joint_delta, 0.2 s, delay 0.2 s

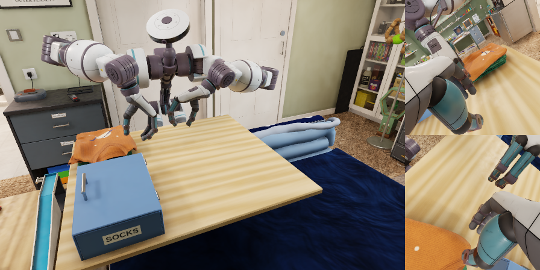R joints -22 134 61 90 121 -78 -56, 762 -280 972, 2 -42 -91, -3 91 -42, 45, tips 21 25 153, 29 91 154, 6 91 154. L joints 122 33 -73 96 112 -57 -30, 736 -88 978, 0 -27 -96, -4 96 -27, 45, tips 22 -25 153, 30 -90 154, 6 -91 154. Torso joints 268. Base. Camera 1668 -309 1407, -84 28 -46, 33 94 -2

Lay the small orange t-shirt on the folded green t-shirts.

R497495499504499507498499t500500500i500501500m500500500 L500500500500500500501501t500500500m500500500 B500500500
